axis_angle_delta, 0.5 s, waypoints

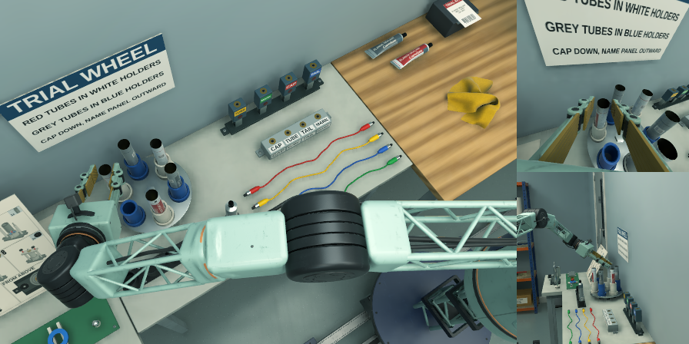R 798 821 1091, 75 -36 -55, -44 -90 0, 44. Base. Camera 263 751 2099, 31 -24 -92, -53 -85 4

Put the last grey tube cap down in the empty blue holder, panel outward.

position: -8.6 -0.5 6.0; rotation: -0.01 1.00 -0.09 0.5
base: 0.0 0.0 0.0
